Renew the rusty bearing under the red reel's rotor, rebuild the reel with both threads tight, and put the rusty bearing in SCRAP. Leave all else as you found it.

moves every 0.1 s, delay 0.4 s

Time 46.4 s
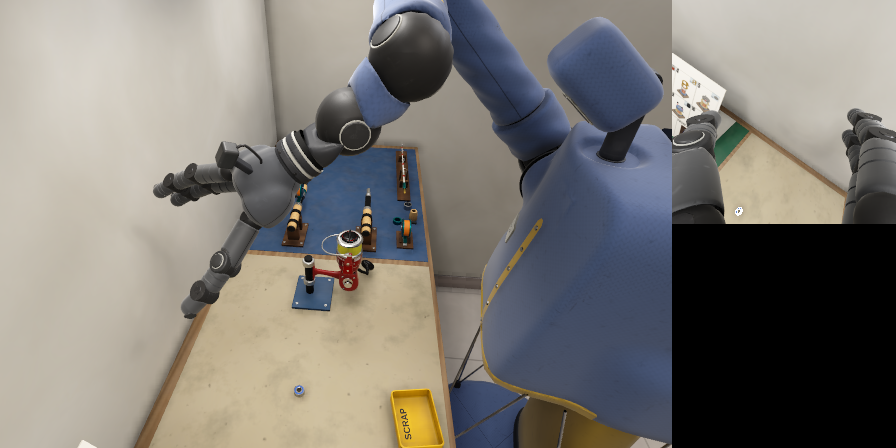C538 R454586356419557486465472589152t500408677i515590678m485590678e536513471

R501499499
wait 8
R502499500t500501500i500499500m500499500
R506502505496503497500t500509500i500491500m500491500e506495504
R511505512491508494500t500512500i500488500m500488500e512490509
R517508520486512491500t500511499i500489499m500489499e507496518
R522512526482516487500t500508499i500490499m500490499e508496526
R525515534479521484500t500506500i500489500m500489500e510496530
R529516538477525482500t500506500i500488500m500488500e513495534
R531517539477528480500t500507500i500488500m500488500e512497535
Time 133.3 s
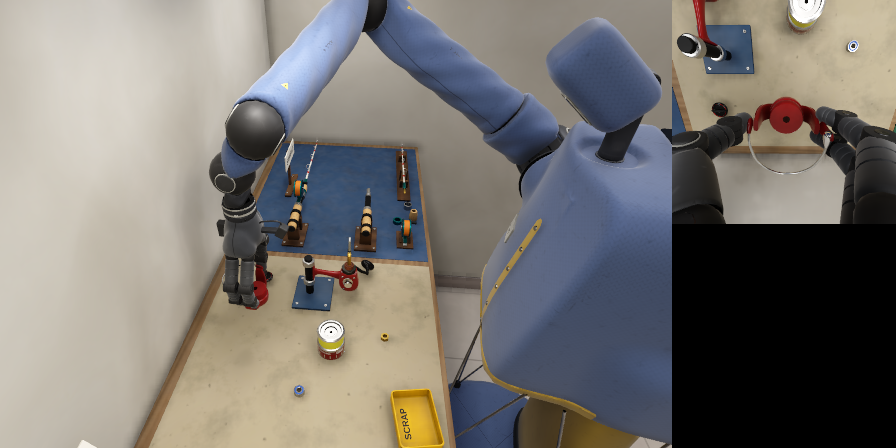C538 R461657404501600501484501401076t500448676i515549678m485546678e517540493

R501514499e495510502
R501508499
R500506500t500508500i500494500m500495500
R500503499t500503500i500498500m500498500
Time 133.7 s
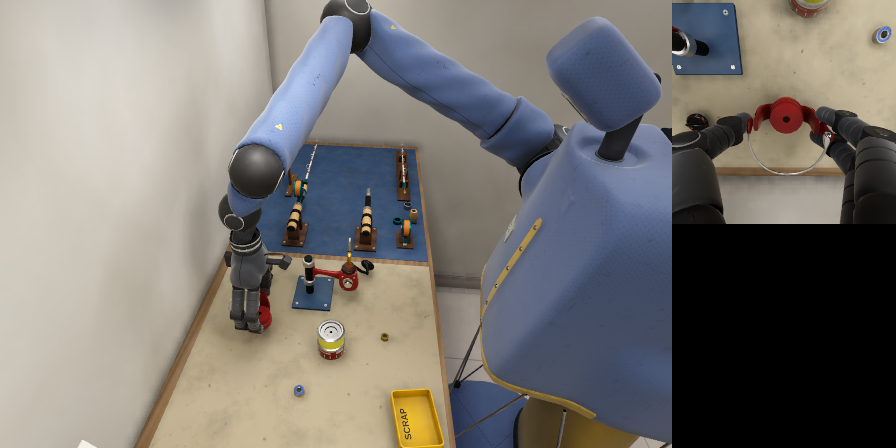C538 R461677404500600500484501401076t500448676i515549678m485546678e510552493

Rt500499500i500501500m500501500
Rt500498500i500502500m500502500
Rt500497500i500503500m500503500
Rt500496500i500504500m500504500
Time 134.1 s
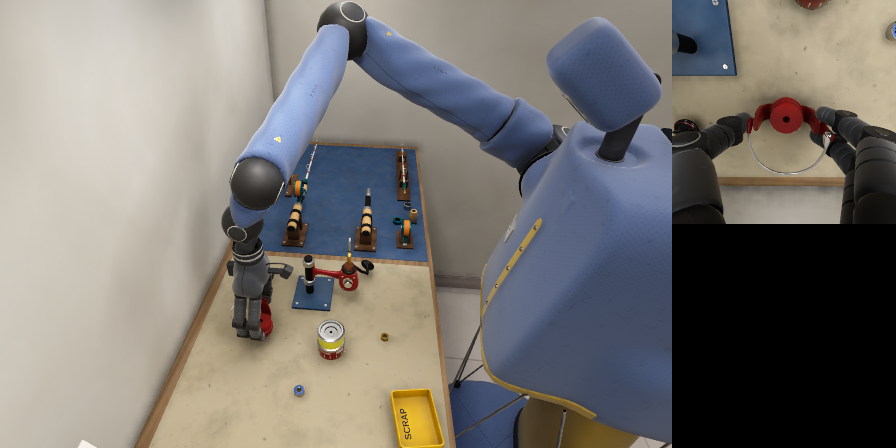C538 R461681404500600500484501401076t500448676i515549678m485546678e509553493

Rt500493500i500509500m500512500
Rt500495500i500507500
Ri500503500m500507500
Rm500502500
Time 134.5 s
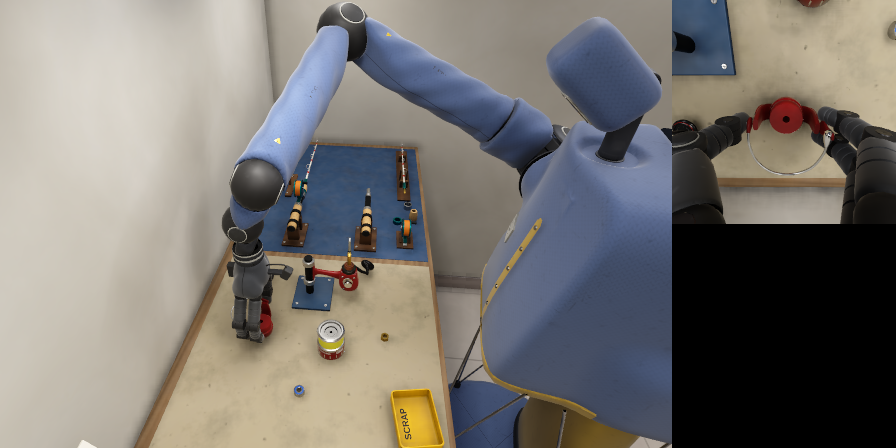C538 R461682404500600500484500401082t500445676i515552678m485548678e509554493

hold
hold
hold
R501491499
R501482499
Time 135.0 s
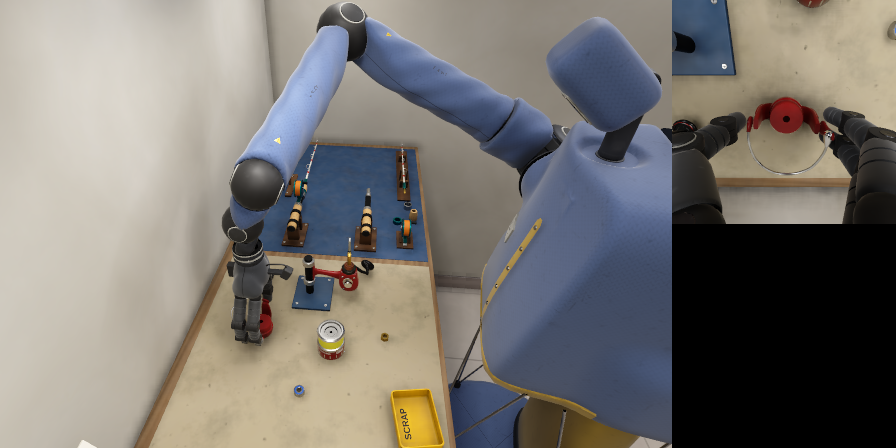C538 R461682404500600500484500401096t500440676i515559678m485559678e509554493

R501471499
R500462499t500504500i500496500m500496500e511480499
R500452499t500512500i500489500m500488500e516473499
R501445499i500489500m500488499e518471499
R504443501500499500500t500509497i500488494m500488493e520470500
R509445503500497500500t500510490i500488487m500488486e522471503
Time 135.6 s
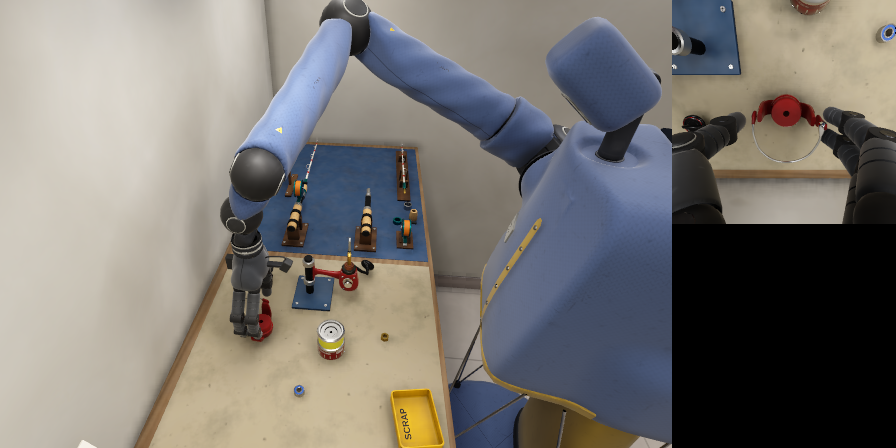C538 R461672404500600500484500401096t500440676i515559678m485559678e513547494

R522455510500497499500t500511485i500488483m500488484e523475513
R535466516501497499500t500512486i500489488m500489490
R544481521500496500500t500509491i500490494m500491495
R550494524500496499500i500497499m500497499
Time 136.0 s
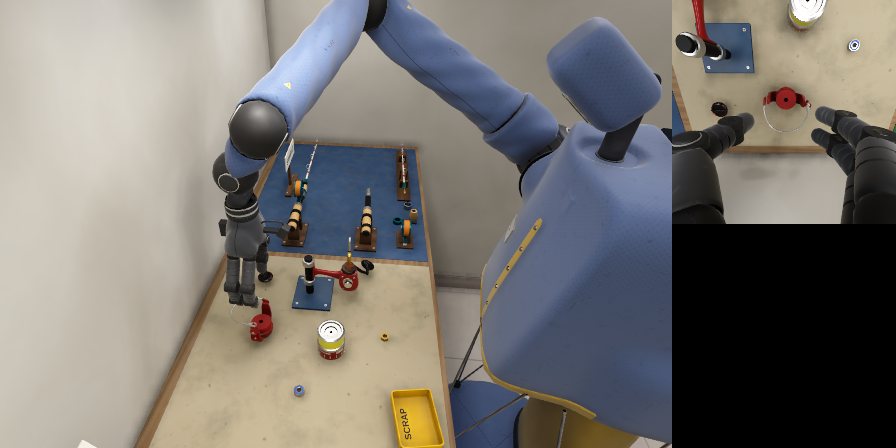C538 R461652405500600500485500401071t500452676i515546677m485545676e520536494

R551501526500497499500t500503499i500496499m500497499e521497537
R551502525501497499500t500503500i500498500m500498500
R551502524501497499500t500494505i500497500m500497500
R549502523500497499500t500502500i500499500m500499500
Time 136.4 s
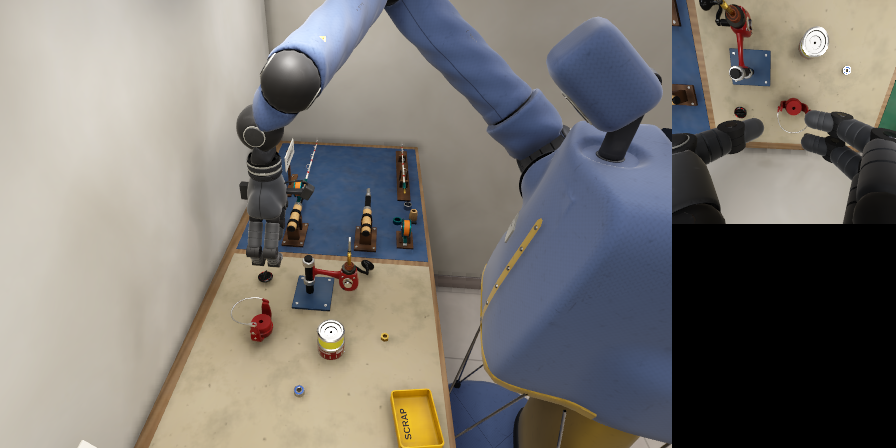C538 R475637411499600500490500400041t500467659i515531660m485530661e531527505

R542502520500497498500e519501530
R534502515t500504498e515500521
R519501507
R506501501
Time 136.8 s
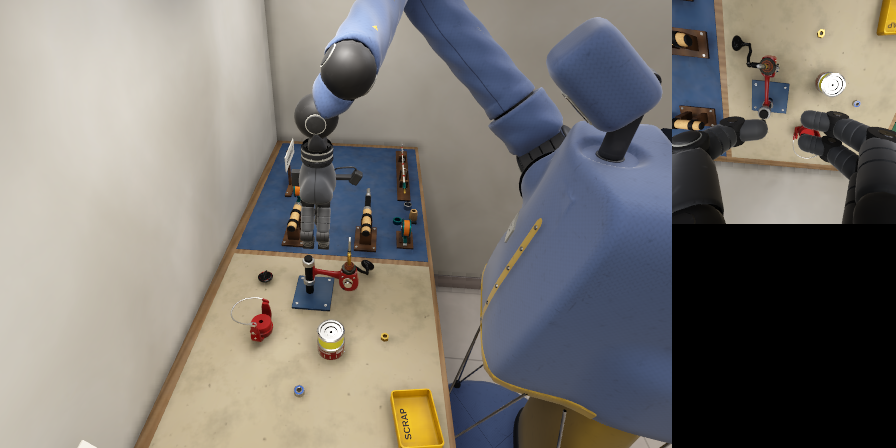C538 R500637425499600500496500400037t500467661i515527660m485527660e543525525

hold
hold
R501512499
R501526499
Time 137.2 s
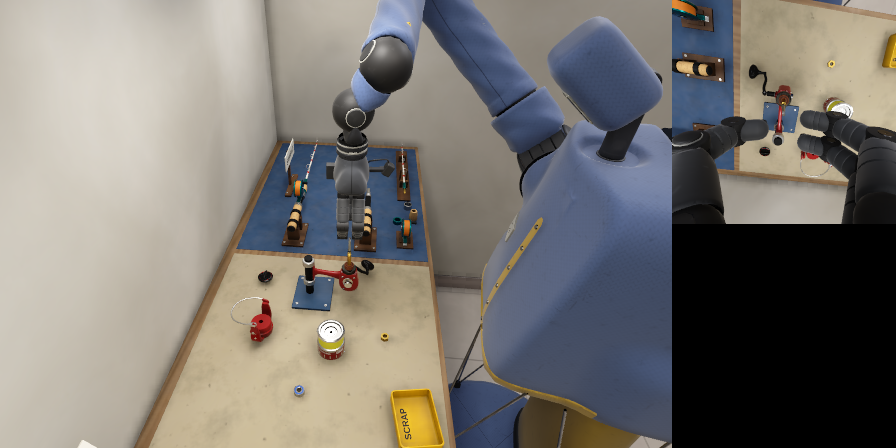C538 R511638430499600500498500400033t500471659i515527660m485527660e548525531

R500533499e483517501
R500533499e484517500
R501532498e483519501
R502532498e483520501
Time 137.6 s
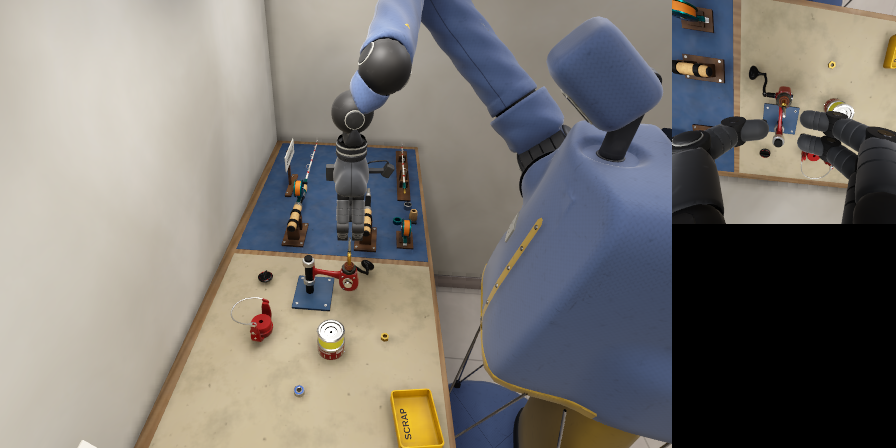C538 R511640430500600500498500400033t500471659i515527660m485527660e546526531

R501528499500500501500e486517501
R501521499
R501514499
R501510499
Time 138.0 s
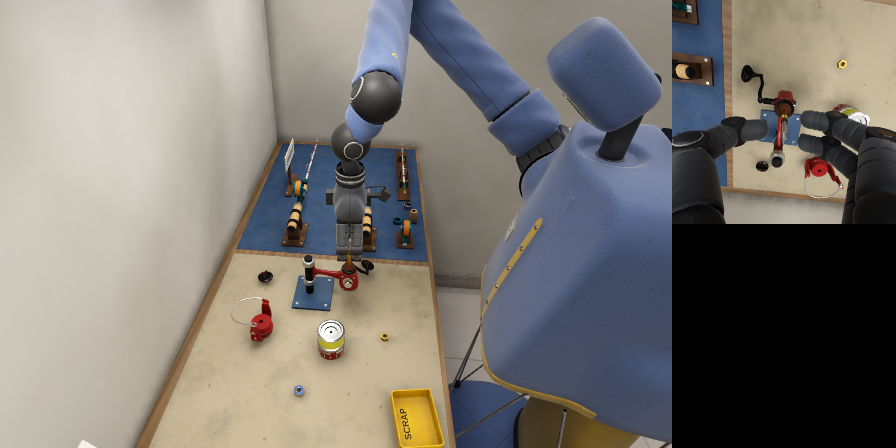C538 R511655430501600500498500400033t500471659i515527660m485527660e538534530

R501505499
hold
hold
Rt500503500i500496500m500496500
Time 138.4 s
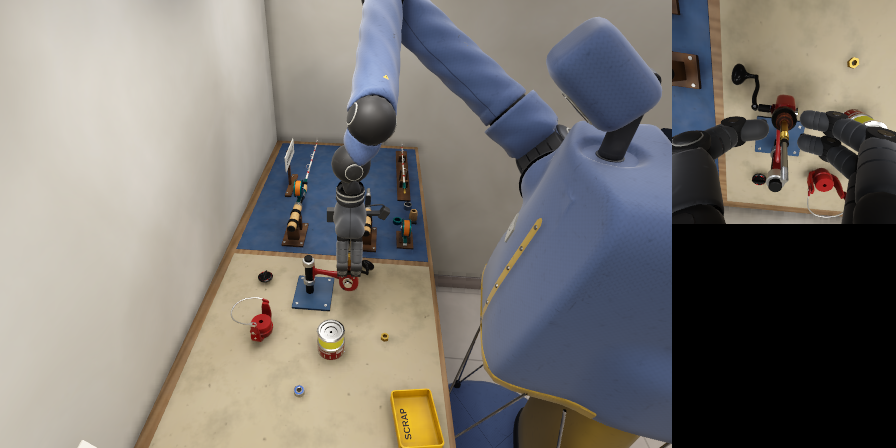C538 R511666431500600500498500400033t500471659i515527660m485527660e533540529

Rt500504500i500495500m500495500
Rt500504500i500495500m500495500
Rt500504500i500495500m500495500
Ri500495500m500495500
Rt500503500i500495500m500495500
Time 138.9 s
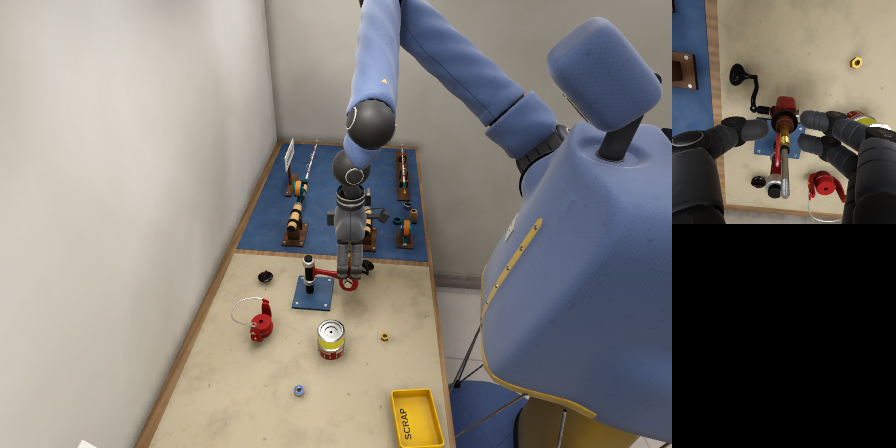C538 R511667431500600500498500400032t500472659i515526660m485526660e532541529

Rt500503500i500495500m500495500
Rt500504500i500495500m500495500
Rt500504500i500495500m500495500
Rt500504500i500495500m500495500
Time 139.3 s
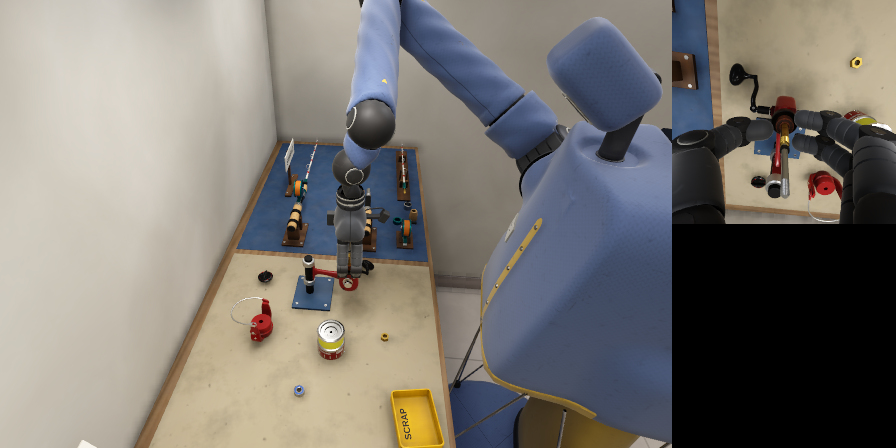C538 R511667431500600500498500400019t500477659i515519660m485519660e532541529

Rt500500499i500499500m500495500
Ri500500499m500494499
Rt500501499i500499499m500497499
Rt500503499i500497498
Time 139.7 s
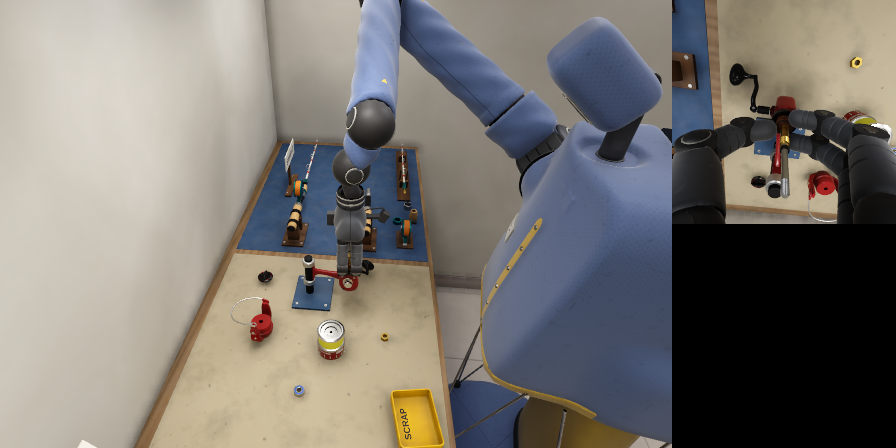C538 R511667431500600500498500400010t500481659i515514660m485514660e532541529

Rt500505498i500495498m500499498
Rt500505498i500494498m500498498
hold
hold
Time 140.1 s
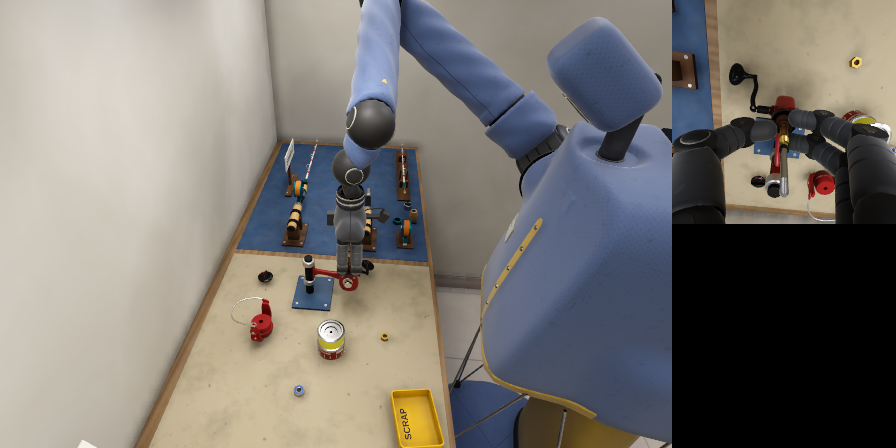C538 R511667430500600500498500400009t500481658i515514661m485511661e532541529

R501495499
R501491499
R501487499i500494497
R501484499t500503499i500495497m500498499
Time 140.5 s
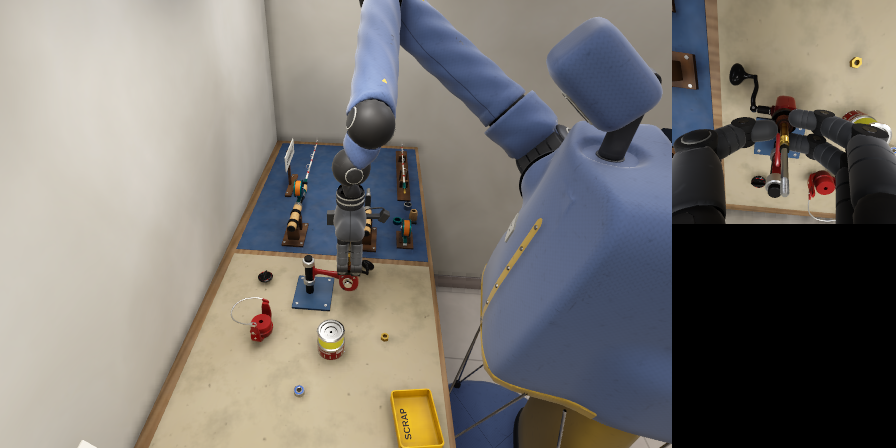C538 R511667431500600500498500400009t500481659i515514661m485511660e532541529

R501477499e512487503
R500470499e516483503
R501466499e517484504
R501467499e517485504
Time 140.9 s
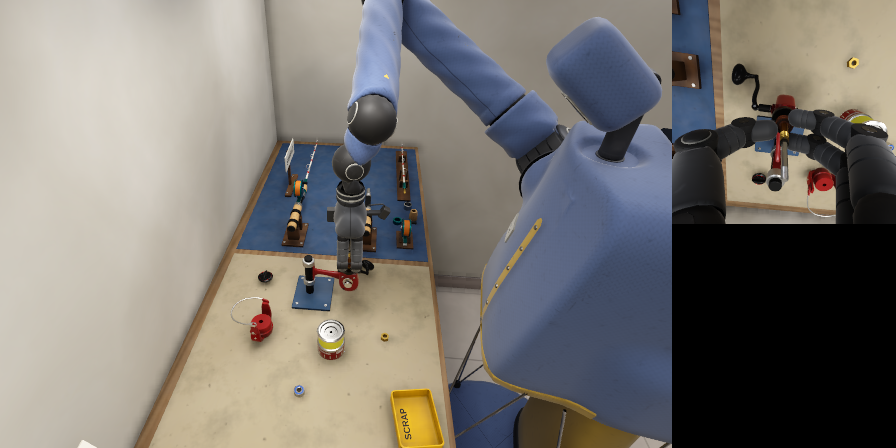C538 R511663430500600500498500400009t500481659i515514661m485512660e535538530

R500469499e516486502
R500472498e513488502
R500483498
hold
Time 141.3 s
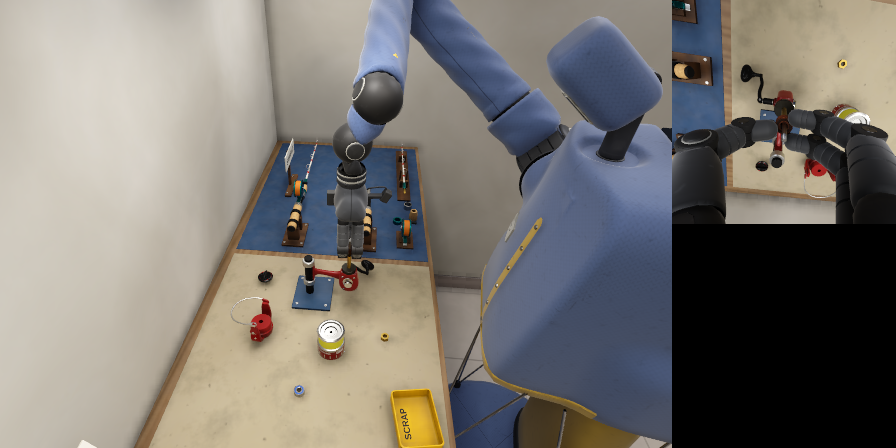C538 R511652431500600500498500400009t500481659i515514661m485511660e540532530

R500499499
hold
hold
Re494510505
